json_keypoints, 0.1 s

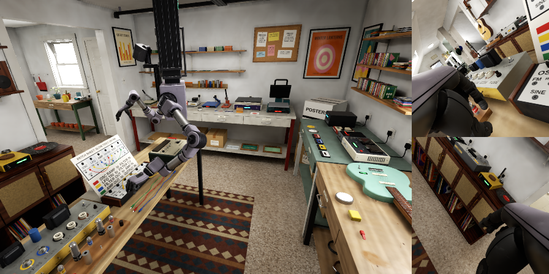R 459 -221 1172, 0 0 -100, 100 0 0, 96, tips 15 -12 123, 26 105 124, 5 106 125, -16 106 122, -40 102 103. L 279 495 925, 35 23 -91, -76 -49 -42, 9, tips 15 -30 125, 22 -63 126, 5 -44 74, -11 -40 66, -27 -37 59. Base. Camera -82 1519 1678, -9 -92 -38, -99 11 -3
{"right": {"points": [458.9, -220.8, 1292.0, 401.3, -220.7, 1171.8, 517.3, -220.7, 1172.2], "thumb": [15.0, -12.0, 123.1], "index": [25.9, 105.4, 124.4], "middle": [5.0, 106.3, 125.3], "ring": [-16.1, 106.2, 121.7], "little": [-39.7, 102.0, 103.2]}, "left": {"points": [237.5, 468.1, 1034.4, 268.4, 488.3, 919.3, 290.4, 502.5, 931.3], "thumb": [14.7, -29.6, 124.5], "index": [21.9, -63.3, 125.5], "middle": [5.0, -43.6, 74.2], "ring": [-11.3, -39.6, 66.2], "little": [-27.0, -37.4, 59.4]}, "base": [0.0, 0.0, 0.000]}

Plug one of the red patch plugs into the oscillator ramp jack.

{"right": {"points": [458.9, -220.7, 1291.9, 401.4, -220.5, 1171.7, 517.4, -220.6, 1172.2]}, "left": {"points": [234.8, 463.6, 1027.2, 263.8, 502.4, 916.4, 287.8, 511.2, 929.5], "thumb": [14.8, -29.6, 124.5], "index": [21.8, -63.3, 125.5], "middle": [5.0, -43.9, 74.1], "ring": [-11.5, -39.5, 66.2], "little": [-27.3, -37.6, 59.0]}, "base": [-0.1, 0.0, 0.000]}
